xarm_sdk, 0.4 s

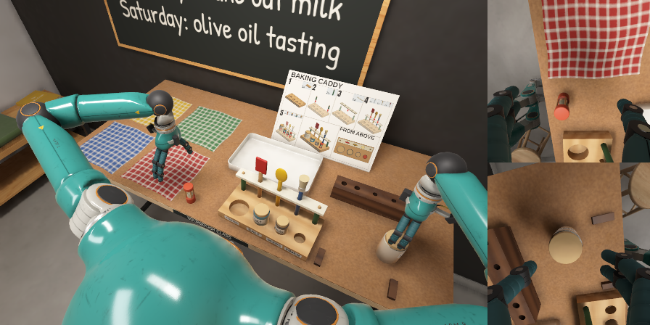R 492 -362 149, -1 0 -100, -99 12 1, 86, tips 0 -52 145, 12 51 146, -12 51 147. L 380 338 145, -1 0 -100, 100 -8 -1, 126, tips 0 75 145, 12 -74 147, -12 -74 147. Base. Camera -83 -200 828, 61 35 -71, 50 -86 0
right.set_servo_cartesian([492.3, -362.4, 149.1, 179.4, -0.1, -96.8])
right.set_gripper_position(579)
right.move_thumb(0.0, -52.1, 145.3)
right.move_index(11.5, 51.0, 146.3)
right.move_middle(-11.5, 50.8, 146.7)
left.set_servo_cartesian([379.8, 338.0, 145.5, -179.6, -0.1, 85.1])
left.set_gripper_position(850)
left.move_thumb(0.0, 75.1, 145.4)
left.move_index(11.5, -74.0, 146.6)
left.move_middle(-11.5, -74.0, 146.6)
base.move(0.0, 0.0, 0.0)

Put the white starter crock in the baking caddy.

right.set_servo_cartesian([497.0, -369.4, 135.0, 179.8, -0.1, -94.2])
right.set_gripper_position(581)
right.move_thumb(0.0, -52.4, 145.2)
right.move_index(11.5, 51.4, 146.3)
right.move_middle(-11.5, 51.2, 146.7)
left.set_servo_cartesian([379.7, 338.1, 145.7, -179.6, -0.1, 85.1])
base.move(0.1, -0.1, 0.0)
